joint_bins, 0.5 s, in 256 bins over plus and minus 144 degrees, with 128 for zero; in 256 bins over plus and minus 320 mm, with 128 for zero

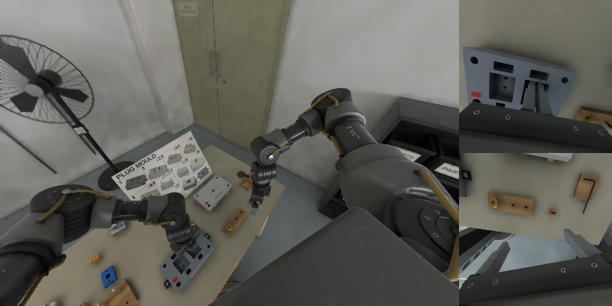R joints 91 44 -125 125 -61 -18 -60, 381 -300 147, 0 1 -100, 72 -69 0, 110. L joints 74 -2 -120 97 -63 -20 33, 369 20 46, 0 0 -100, 41 -91 0, 4. Torso joints 871. Base. Camera 124 -38 772, 65 -33 -69, -45 -89 0

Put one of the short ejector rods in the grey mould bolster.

128 128 128 128 128 128 128 255 128 128 128 128 128 129 128 35 128 128 128 128
